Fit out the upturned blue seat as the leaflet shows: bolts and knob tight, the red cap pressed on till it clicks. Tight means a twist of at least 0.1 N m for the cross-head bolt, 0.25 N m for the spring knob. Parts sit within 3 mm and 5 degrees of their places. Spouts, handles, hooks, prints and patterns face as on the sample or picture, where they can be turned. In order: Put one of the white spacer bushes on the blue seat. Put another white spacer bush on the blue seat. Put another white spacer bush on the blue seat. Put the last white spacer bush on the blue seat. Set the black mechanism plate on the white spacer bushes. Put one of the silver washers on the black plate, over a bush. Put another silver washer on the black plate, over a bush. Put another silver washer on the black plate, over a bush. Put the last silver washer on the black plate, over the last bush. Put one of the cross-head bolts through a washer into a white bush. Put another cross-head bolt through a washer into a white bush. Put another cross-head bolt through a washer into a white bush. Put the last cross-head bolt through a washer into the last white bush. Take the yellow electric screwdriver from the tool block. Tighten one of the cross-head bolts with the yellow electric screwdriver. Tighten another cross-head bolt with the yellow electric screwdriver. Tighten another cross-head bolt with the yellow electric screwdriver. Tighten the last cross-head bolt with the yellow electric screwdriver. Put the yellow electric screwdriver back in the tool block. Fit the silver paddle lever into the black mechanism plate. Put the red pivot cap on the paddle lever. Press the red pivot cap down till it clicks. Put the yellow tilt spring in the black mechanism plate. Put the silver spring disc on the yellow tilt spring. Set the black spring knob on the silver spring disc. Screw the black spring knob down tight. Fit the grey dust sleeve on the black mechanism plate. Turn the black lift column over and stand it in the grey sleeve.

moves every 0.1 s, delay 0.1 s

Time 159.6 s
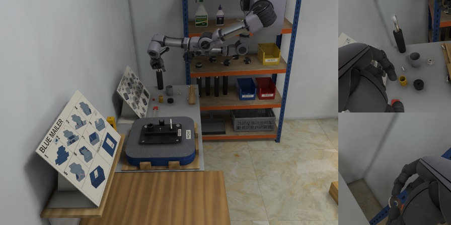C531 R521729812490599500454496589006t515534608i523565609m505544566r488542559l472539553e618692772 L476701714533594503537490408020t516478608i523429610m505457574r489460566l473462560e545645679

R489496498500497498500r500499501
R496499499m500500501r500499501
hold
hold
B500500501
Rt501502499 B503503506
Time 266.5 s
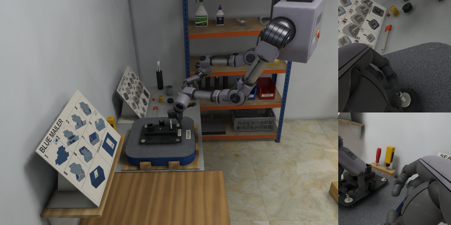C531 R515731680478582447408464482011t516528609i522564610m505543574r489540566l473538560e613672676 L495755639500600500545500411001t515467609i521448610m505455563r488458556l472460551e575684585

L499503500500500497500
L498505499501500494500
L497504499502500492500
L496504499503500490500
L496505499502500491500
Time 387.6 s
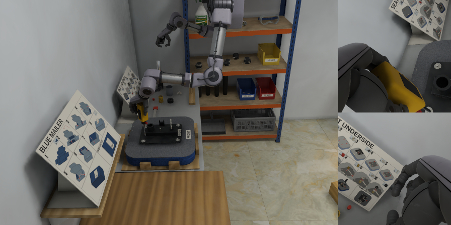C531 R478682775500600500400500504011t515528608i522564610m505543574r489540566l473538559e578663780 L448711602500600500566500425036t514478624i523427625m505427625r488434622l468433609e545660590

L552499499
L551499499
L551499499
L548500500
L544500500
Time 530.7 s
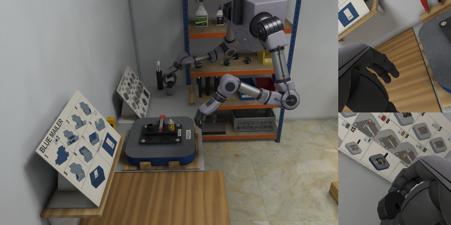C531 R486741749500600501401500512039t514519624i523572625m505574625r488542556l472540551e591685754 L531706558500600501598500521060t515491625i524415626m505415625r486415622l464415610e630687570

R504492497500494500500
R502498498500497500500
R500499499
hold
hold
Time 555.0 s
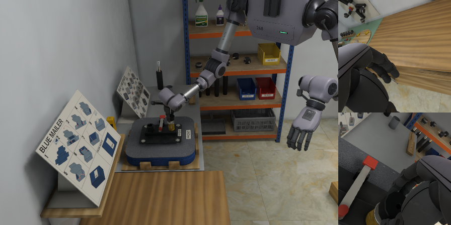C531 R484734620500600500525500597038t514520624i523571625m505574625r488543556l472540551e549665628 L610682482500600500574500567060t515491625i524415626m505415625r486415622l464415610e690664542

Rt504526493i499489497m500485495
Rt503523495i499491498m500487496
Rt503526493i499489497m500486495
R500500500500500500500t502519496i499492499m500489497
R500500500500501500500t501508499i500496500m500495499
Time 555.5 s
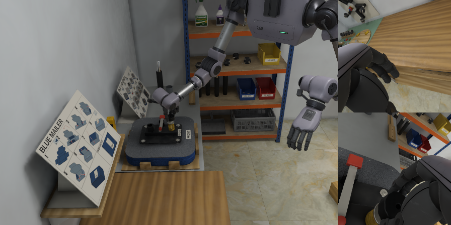C531 R484734620500600500544500590039t515519624i523572625m505574625r488543556l472540551e545662627 L610682482500600500574500567060t515491625i524415626m505415625r486415622l464415610e690664541

R500500500500502500500t500499500i500501500m500500501
R500500500500500500500m500501500
R500500500500496500500
R500500499500488500500t501500500i500501500m500501500
R500500499500478500500t500498500i500502500m500502500
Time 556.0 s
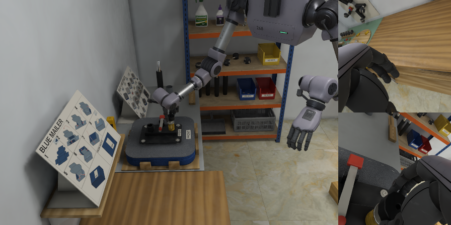C531 R484734620500600500541500591043t515517625i523573625m505576626r488543556l472540551e545662627 L610682482500600500574500567060t515491625i524415626m505415625r486415622l464415610e690664541

R500500499500464500500t500494500i501506500m500506500r500499502l500499502
R500501498500453500500t500494500i501508500m500507500r500499505l500499504
R501501498500448500500t500496500i501506500m500504500r500497506l500499504
R501500498500446501500t500499500m500500499r500498506l500499505
R501500498500445501500r500499505l500499504
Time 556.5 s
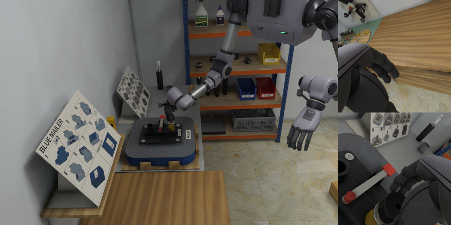C531 R484734619501600500466501594056t515511625i524581625m505583626r489540561l473539555e560669633 L610682482500600500574500567060t515491625i524415626m505415625r486415622l464415610e690664541

R501500499500445501500t500501500r500500504l500499504
R501500499499446501500
R501500499499446500500
R502500500499444500500
R502499500499445501500
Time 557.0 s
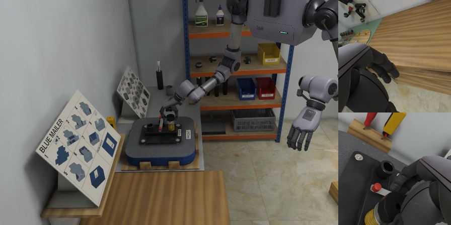C531 R485734619501600501402501521054t515512625i524582625m505581625r489540566l473538559e576672654 L610682482500600500574500567060t515491625i524415626m505415625r486415622l464415610e690663541

R502499500499446501500
R501499500499445500500
R501499501499445499500
R501499502499447499500
R501499501498448499500
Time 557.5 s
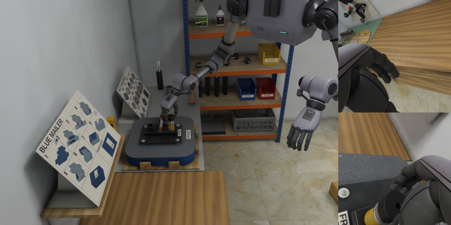C531 R486734619500600502423501436054t515512625i524582625m505581625r489540566l473538559e570665676 L610682482500600500574500567060t515491625i524415626m505415625r486415622l464415610e690663541

R500499501498448499500
R499499502499447499500
R499498502499446499500
R499498501499445498500
R499498501500446498500
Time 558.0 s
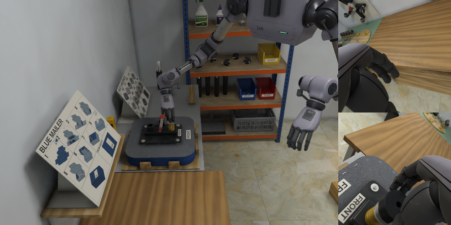C531 R486734620499600501520501402054t515512625i524582625m505581625r489540566l473538559e549658678 L610682482500600500574500567060t515491625i524415626m505415625r486415622l464415610e690664542

R500499500500445499500
R499499500500445499500
R498499500501446499500
R498498500501445499500
R499498500501451499500
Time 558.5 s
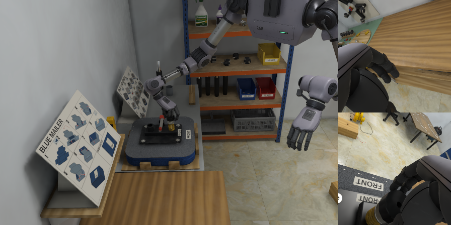C531 R485734621499600499593501464054t515512625i524582625m505581625r489540566l473538559e534657650 L610682482500600500574500567060t515491625i524415626m505415625r486415622l464415610e690664542

R500499500502459499500
R500499500502472499500
R500499499501483499500
R499499500501492500500
hold
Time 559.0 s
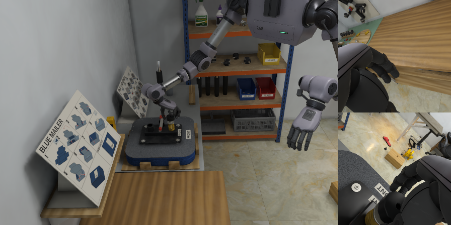C531 R485734621500600499598500520054t515512625i524582625m505581625r489540566l473538559e531655633 L610682482500600500574500567060t515491625i524415626m505415625r486415622l464415610e690664542

hold
Rt500502500i500498500m500498500
Rt500505500i500495500m500495500
R500500500500501500500
R500500500500502500500t500504500i500495500m500496500
R500500500500507500500t500504500i500495500m500496500
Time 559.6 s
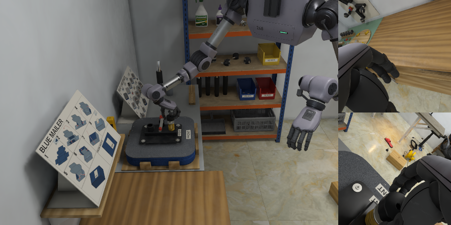C531 R485734621500600500598500520047t515516625i523578625m505577625r489540566l473538559e531655632 L610682482500600500574500567060t515491625i524415626m505415625r486415622l464415610e690664541

R500500500500513500500t500504500i500495500m500496500
R501500500500523500500t500504500i500495500m500501500
R501500500500534500500t500505499i500498499m500497499
R501500500500544500500t501517496i499492498m500492498r500500498l500500498
R502501499499549500500t503528492i499487497m500485496r500500497
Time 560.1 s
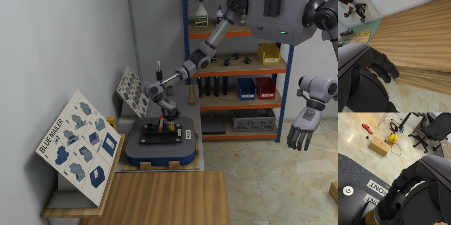C531 R485734621500600501599500486042t515518625i523573626m505577625r489540566l473538559e531656640 L610682482500600500574500567060t515491625i524415626m505415625r486415622l464415610e690663541

R502500499499553500500t504531491i499484497m500484496l500500497
R502500498499554500500i499483496m500483495r500500497
R501500498499553501500r500500497l500500498
R500500498499554501500t503531490l500500498
R500500498499553501500i499485496r500500497l500500498
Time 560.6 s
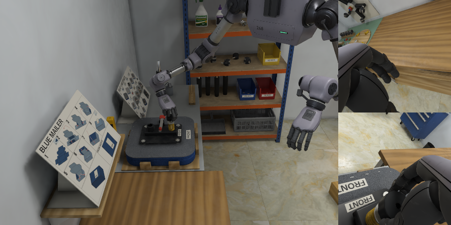C531 R486734620500600501546501411038t515520624i523572625m505575625r489540561l473538556e542658668 L610682482500600501574500567060t515491625i524415626m505415625r486415622l464415610e690663541

R499500498499554501500
R499500498499553501500r500501497l500501498
R498500498499553501500
R498500498500551501500
R497500498500551501500r500501499l500501498
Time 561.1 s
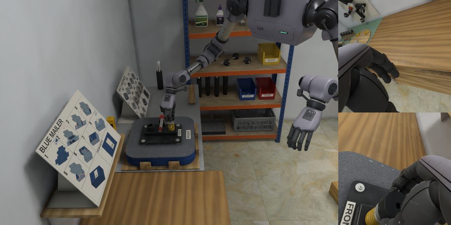C531 R486734619501600500453501412038t515520624i523572625m505575625r488541557l473539553e561660682 L610682482500600500574500567060t515491625i524415626m505415625r486415622l464415610e690664541

R497500498500552501500
R497500499500554501500
R497500499501554500500r500501499
R496500500501553500500
R496500501501553500500
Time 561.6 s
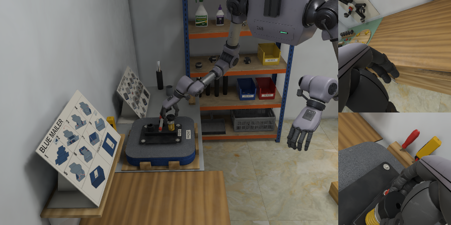C531 R486734619501600499402500479038t515520624i523572625m505575625r488542556l472540551e577669665 L610682482500600500574500567060t515491625i524415626m505415625r486415622l464415610e690664542

R497500501501553500500
R497500501501553500500
R497500502501555500500
R498500502501554499500
R498500503501554499500
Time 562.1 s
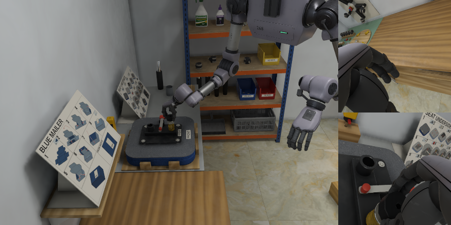C531 R484734619499600498428501569038t514520624i523572625m505574625r488543556l472540551e570672642 L610682482500600500574500567060t515491625i524415626m505415625r486415622l464415610e690664542

R499500503501553498500
R500500503501553498500
R500499502501548498500
R501499502500538498500
R501499501500524499500
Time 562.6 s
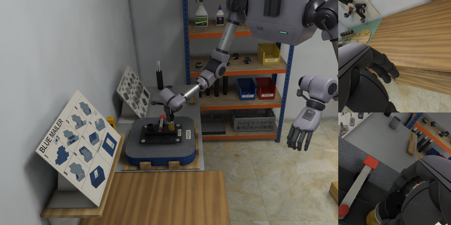C531 R484734620499600500517501599038t513520624i523572625m505575625r488543556l472540551e550665628 L610682482500600500574500567060t515491625i524415626m505415625r486415622l464415610e690664542

Rt506532490i499486497l500501500
Rt506530491i499487497m500485495
Rt505524494i499489498m500488497r500501500
Rt503522495i499490498m500489497
R499500501500501499500t501509498i500496499m500495499r500501500
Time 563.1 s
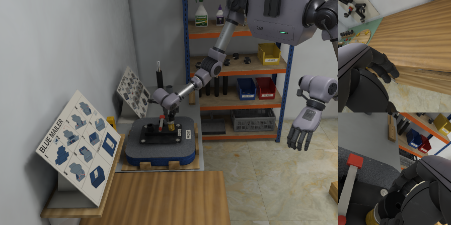C531 R484734620499600500544500590038t516520624i523572625m505574625r488543556l472541551e545662626 L610682482500600500574500567060t515491625i524415626m505415625r486415622l464415610e690664541

R499500501500502499500t499500500i500499500m500500499r500499500
R500500500500500500500t499500500i500501500m500501500
R500500500500497500500t500499500
R500500500500488500500i500501500m500501500
R500500499500478500500t500499500i500502500m500502500
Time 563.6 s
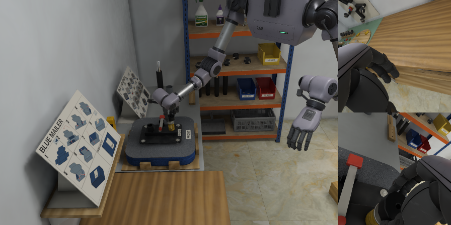C531 R484734620500600500543500590043t515517624i523574625m505576625r488542556l472541551e545662626 L610682482500600500574500567060t515491625i524415626m505415625r486415622l464415610e690664541

R500500498500464500500t500494500i501506500m500506500r500499502l500499502
R500501498500452500500t500492500i501507500m500507500r500499505l500499504
R501501499500447500500t500495500m500505500r500499506l500499504
R501500499500446501500t500499500m500501500r500499506l500499505
R501500498500445501500m500498500r500499505
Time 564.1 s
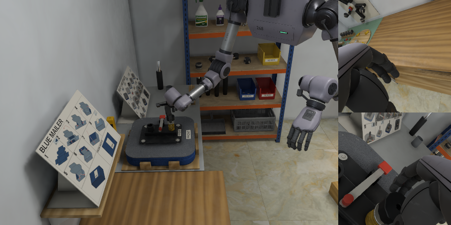C531 R484734620501600500485500599055t515511624i523580625m505583625r488541559l472540554e560669633 L610682482500600500574500567060t515491625i524415626m505415625r486415622l464415610e690664541

R502500498500446500500t500502500r500499504l500499503
R502500499499445500500t500501500l500499502
R502500499499446501500
R502500500499444501500
R502500500499445500500
